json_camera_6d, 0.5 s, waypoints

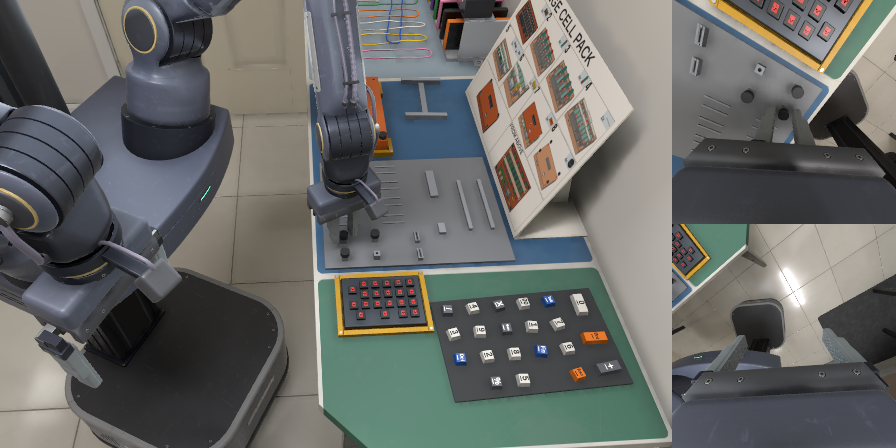R -213 102 560, -1 63 77, -40 71 -58, 110. L 13 13 949, 0 63 78, -89 35 -29, 24. Base. Camera 777, 1 -63 -77
{"right": {"position": [-0.213, 0.102, 0.560], "rotation": [0.916, 0.315, -0.247, -0.400, 0.708, -0.582], "gripper": 0.110}, "left": {"position": [0.013, 0.013, 0.949], "rotation": [0.459, 0.690, -0.560, -0.888, 0.354, -0.292], "gripper": 0.024}, "base": [0.000, 0.000, 0.000]}

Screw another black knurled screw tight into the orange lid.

{"right": {"position": [-0.213, 0.101, 0.561], "rotation": [0.916, 0.314, -0.248, -0.400, 0.708, -0.583], "gripper": 0.110}, "left": {"position": [0.013, 0.013, 0.948], "rotation": [0.459, 0.690, -0.559, -0.888, 0.355, -0.292], "gripper": 0.000}, "base": [0.000, 0.000, 0.000]}
